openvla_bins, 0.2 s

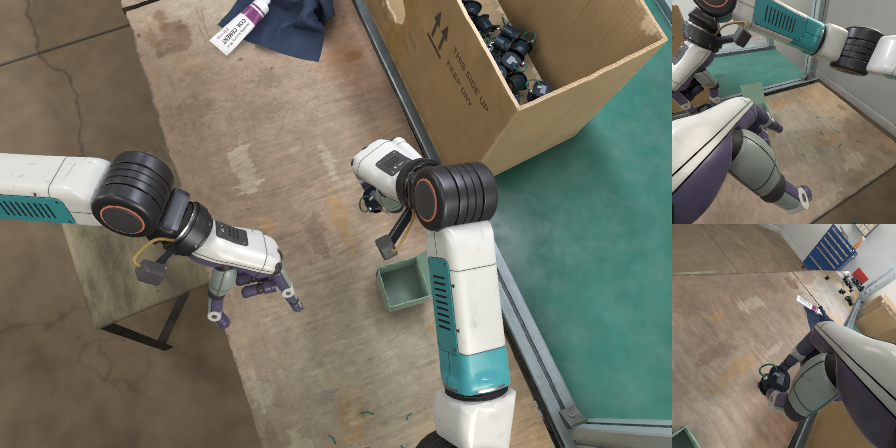R 55 -44 863, 2 29 96, -62 -74 24, 8, tips 15 25 121, 15 65 123, 7 33 70, -8 29 65, -17 31 56. L -95 111 764, 9 81 58, -97 19 -11, 50, tips 15 0 122, 16 -94 121, 6 -36 86, -9 -31 78, -18 -32 70. Camera 914, -1 -30 -95

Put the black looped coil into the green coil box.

140 161 117 128 119 99 0 128 128 128 128 128 128 128 128 128 128 128 128 128 128 128 128 128 128 128 128 128 138 128 128 128 128 128 128 128 128 128 128 128 128 128 128 128
